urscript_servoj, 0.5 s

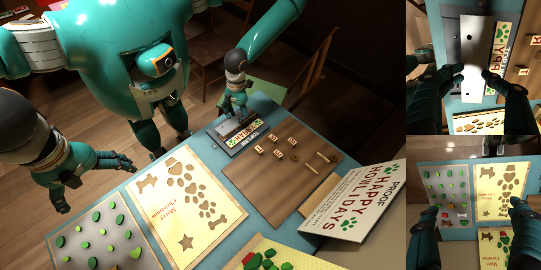R joints 114 91 -90 121 111 -86 -38, 372 -289 265, 0 0 -100, 0 100 0, 126, tips 0 -75 146, 12 74 147, -12 74 147. L joints 96 67 -103 137 -115 64 96, 336 182 65, 17 -1 -99, 99 0 17, 31, tips 0 23 145, 12 -25 146, -12 -25 146. Torso joints 476. Base. Camera 617 -188 664, -43 32 -85, 63 78 -3
servoj([1.9873, 1.5805, -1.5786, 2.1149, 1.9378, -1.4980, -0.6607]) # right
rq_move(0) # right
set_thumb([0.000, -0.075, 0.146]) # right
set_index([0.012, 0.074, 0.147]) # right
set_middle([-0.012, 0.074, 0.147]) # right
servoj([1.6676, 1.1733, -1.7943, 2.3940, -1.9990, 1.1244, 1.6777]) # left
rq_move(192) # left
set_thumb([0.000, 0.023, 0.145]) # left
set_index([0.012, -0.025, 0.146]) # left
set_middle([-0.012, -0.025, 0.146]) # left
set_torso([0.476])
set_base([0.000, 0.000, 0.0000])

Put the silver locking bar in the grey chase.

servoj([1.9865, 1.5801, -1.5789, 2.1145, 1.9376, -1.4976, -0.6611]) # right
servoj([1.6412, 1.1706, -1.7975, 2.4424, -2.0500, 1.1454, 1.7338]) # left
rq_move(222) # left
set_thumb([0.000, 0.003, 0.137]) # left
set_index([0.012, -0.009, 0.141]) # left
set_middle([-0.012, -0.009, 0.141]) # left
